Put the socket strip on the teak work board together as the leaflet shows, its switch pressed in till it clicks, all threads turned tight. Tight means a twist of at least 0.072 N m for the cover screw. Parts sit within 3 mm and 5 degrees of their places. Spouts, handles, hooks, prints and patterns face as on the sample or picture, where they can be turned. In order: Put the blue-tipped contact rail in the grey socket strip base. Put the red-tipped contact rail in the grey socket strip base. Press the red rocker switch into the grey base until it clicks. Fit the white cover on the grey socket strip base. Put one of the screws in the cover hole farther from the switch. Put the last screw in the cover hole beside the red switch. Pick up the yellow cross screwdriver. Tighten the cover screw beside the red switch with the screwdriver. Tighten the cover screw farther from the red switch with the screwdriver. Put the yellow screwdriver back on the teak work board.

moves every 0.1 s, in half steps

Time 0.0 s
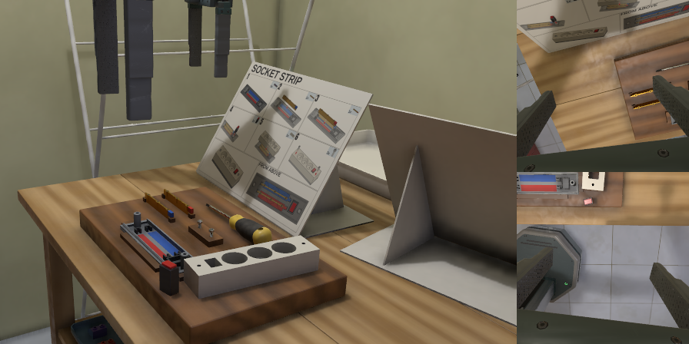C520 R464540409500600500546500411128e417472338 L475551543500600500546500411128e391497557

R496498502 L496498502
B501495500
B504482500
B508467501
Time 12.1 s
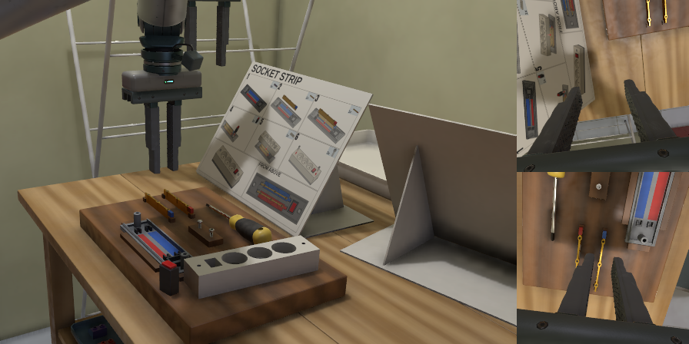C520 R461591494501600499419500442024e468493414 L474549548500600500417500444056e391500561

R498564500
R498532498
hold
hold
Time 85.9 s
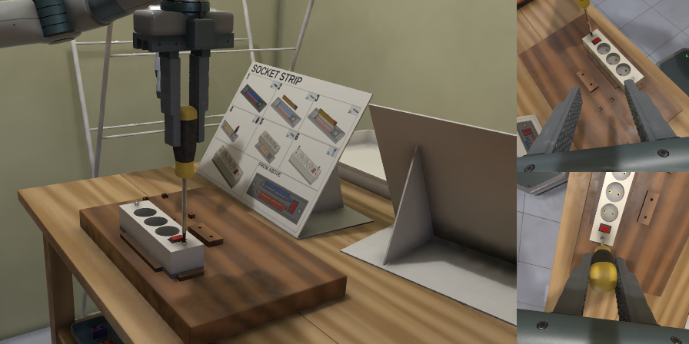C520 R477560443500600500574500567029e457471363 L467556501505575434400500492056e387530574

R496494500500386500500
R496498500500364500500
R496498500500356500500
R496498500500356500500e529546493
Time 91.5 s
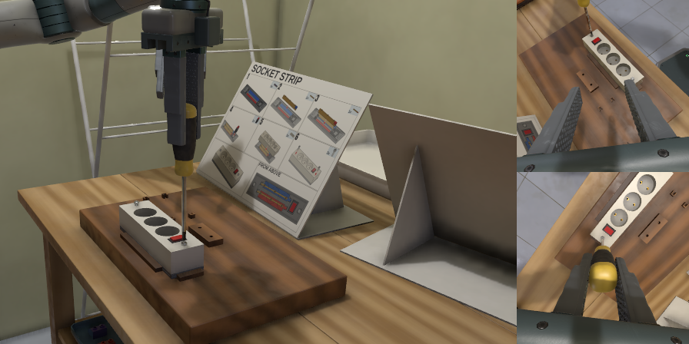C520 R477559443500600500531500595029e461478360 L467556501505575434400500492056e387530574

R496498500500356500500e529544495
R496498500500354500500
R496498498500354500500
R496498498500354500500e524542501
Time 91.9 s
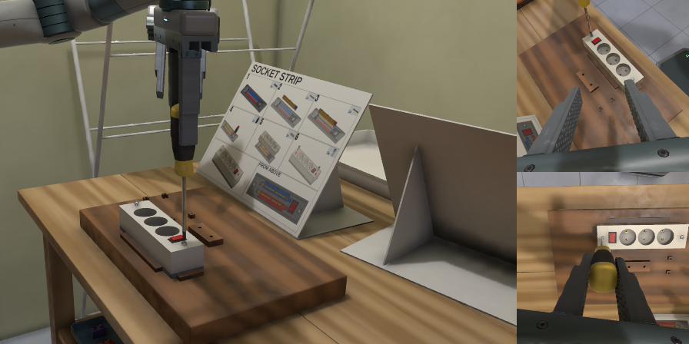C520 R477559443500600500447500585029e466486359 L467556501505575434400500492056e387530574

R496498498500354502500
R496498500500354500500e520536504
R496498500500354500500
R498498500500356500500e516530502
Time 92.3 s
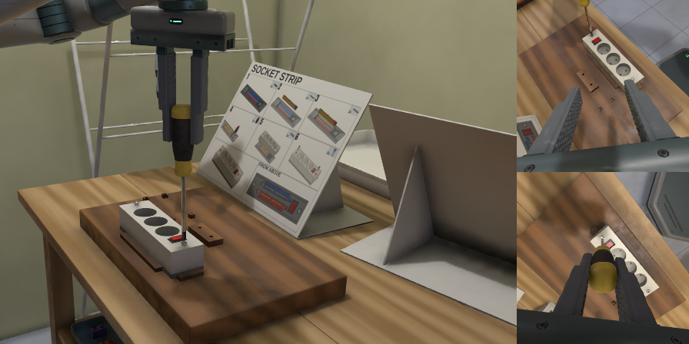C520 R477559443501600500401501513029e469492358 L467556501505575434400500492056e387530574

R498498498500360500500e510520503
R498498498500366500500
R498498498500366500500
R498498498498362500500e515530506
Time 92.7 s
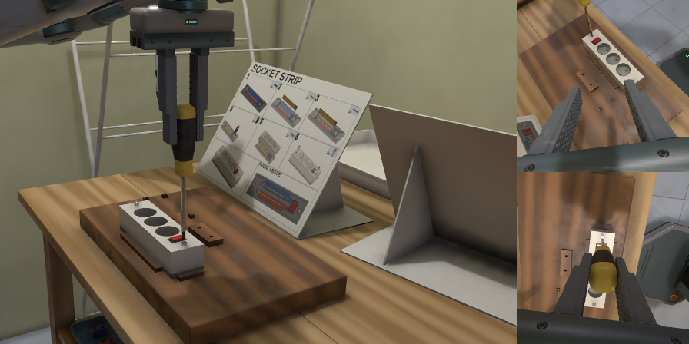C520 R477559442500600500417500444029e471497357 L467556501505575434400500492056e387530574

R500498498498358500500
R498498500498356500500e513528508
R498498500500354500500
R500498502500354500500e513530508
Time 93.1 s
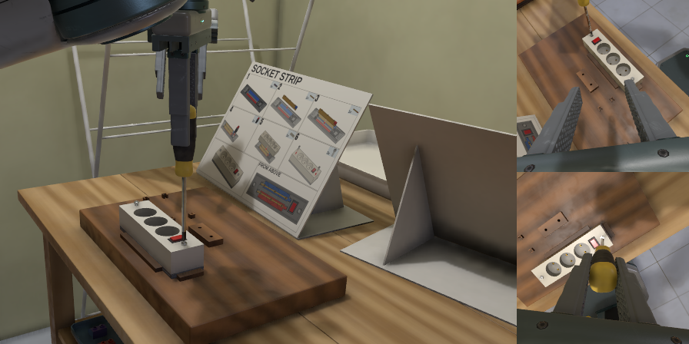C520 R477559442500600500500500400029e473502358 L467556501505575434400500492056e387530574

R500498500500354500500
R498498502498354500500e513528510
R498498500498384500500
R498498500498432500500
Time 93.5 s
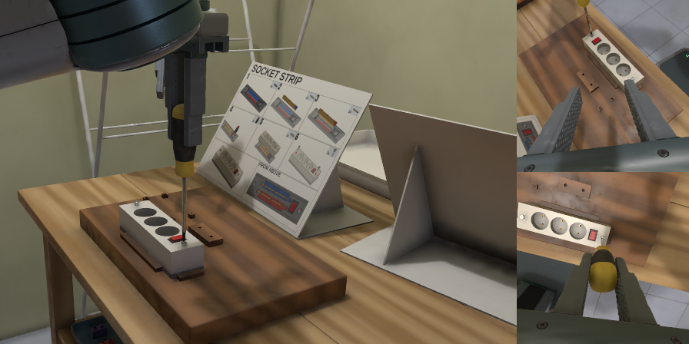C520 R477560442500600500567500426029e475507359 L467556501505575434400500492056e387530574

R498496500500474500500
hold
hold
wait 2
R498500502
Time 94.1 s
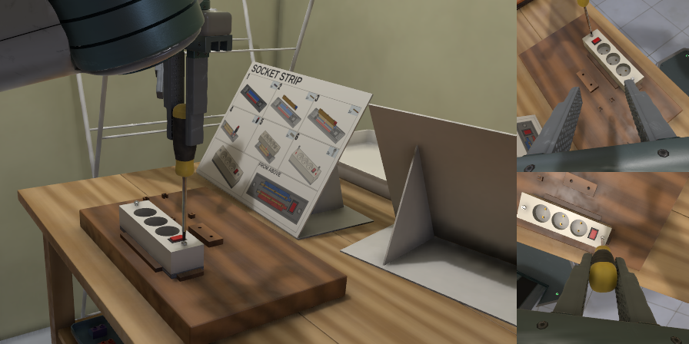C520 R477559442500600500575500434029e476507359 L467556501505575434400500492056e387530574

R498506502
R496510502500506500500
R496508500500546500500e498496500
R496504500502590500500e494484499
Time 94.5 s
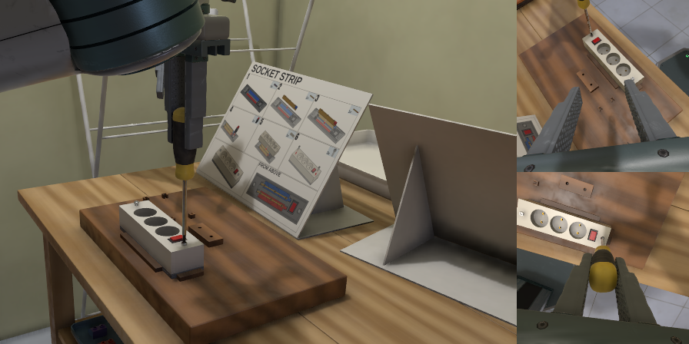C520 R477561442500600500565500424029e476507359 L467556501505575434400500492056e387530574

R496502500502626500500
R496502500502640500500
R496502500502644500500e492476501
R496502502502646500500
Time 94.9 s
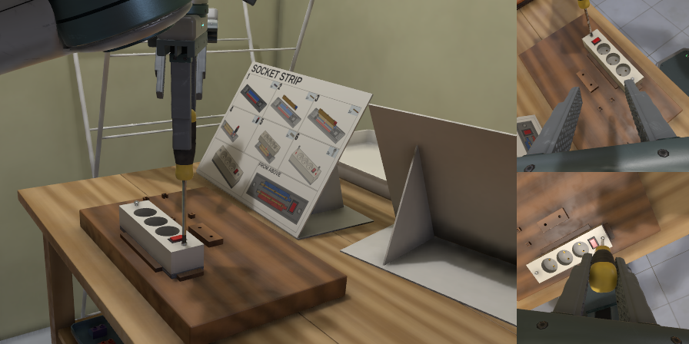C520 R477561442501600500488500401029e474503358 L467556501505575434400500492056e387530574

R496502502500646500500e490470503
R496502502502648500500
R496502502502648500500e488470503
R496502502502646500500
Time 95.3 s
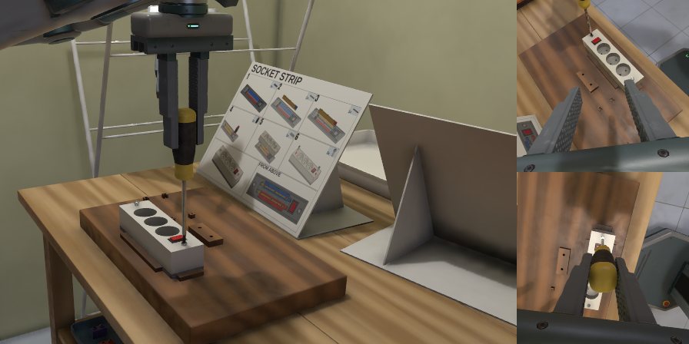C520 R477561442501600499422500438029e472498358 L467556501505575434400500492056e387530574

R496502502502646500500e487470507
R498502502502646500500
R498502502502646500500e485468504
R498502502502646500500
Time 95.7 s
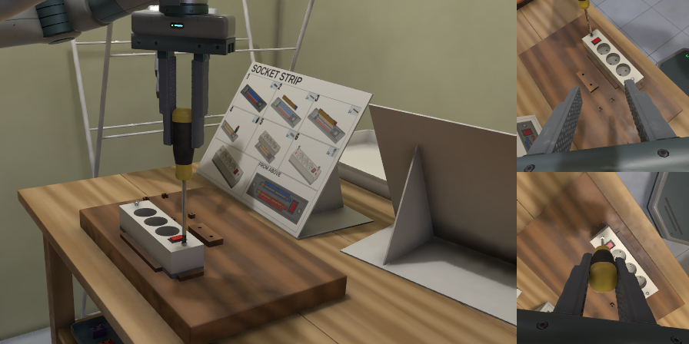C520 R477561443500600499405501531029e469492358 L467556501505575434400500492056e387530574

R498502502502646500500
R498502502502648500500e483466508
R498502502502648500500
R498502502502646500500
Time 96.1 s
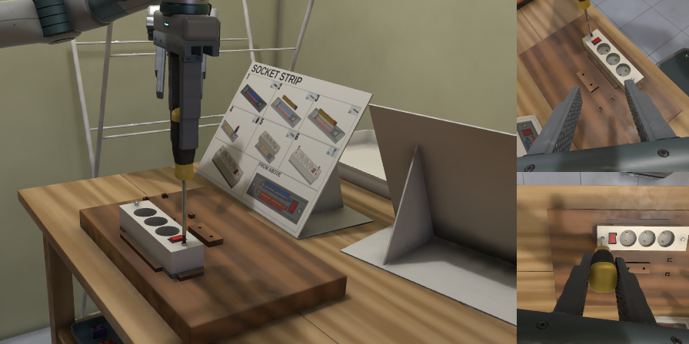C520 R477561443500600499454501589029e466485359 L467556501505575434400500492056e387530574

R498502500502646500500e479460512
R498502500502646500500
R498502500502648500500
R498500500500642500500
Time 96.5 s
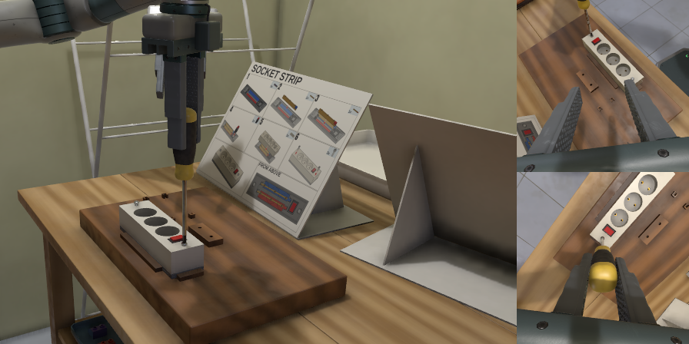C520 R477561443500600500549500587029e462478360 L467556501505575434400500492056e387530574

R498496502500602500500
R498490502500550500500e497496506
R498488500500476500500e517526496
R498488500502418500500
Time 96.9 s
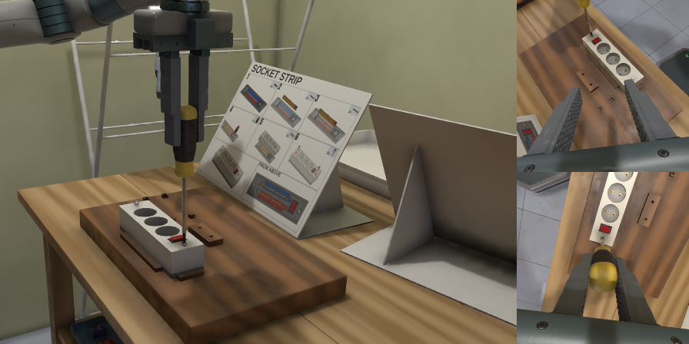C520 R477560443500600500567500574029e460476361 L467556501505575434400500492056e387530574

R498494498502380500500
R496498500500368500500
R496498500500366500500e526540501
R496498500498366500500
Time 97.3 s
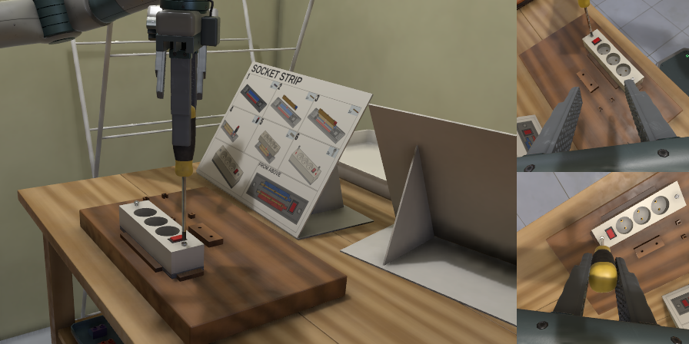C520 R477559443500600500495500600029e465484359 L467556501505575434400500492056e387530574

R496498500500364500500
R496498500500364500500
R496498498500364500500e520536502
R498498498500366500500
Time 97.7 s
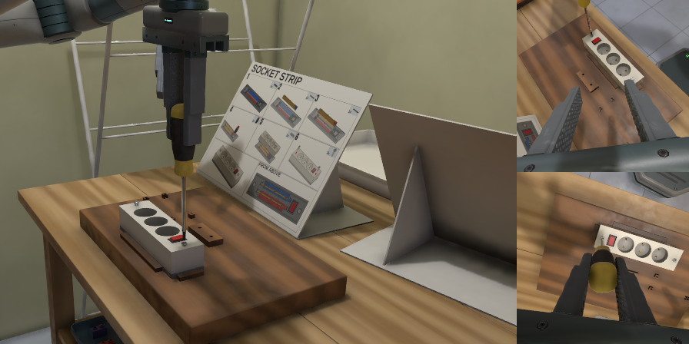C520 R477559443500600500431500572029e468490358 L467556501505575434400500492056e387530574

R496498500500364500500
R498498500500364500500e516532504
R498498498500366500500e509518505
R498498498500368500500
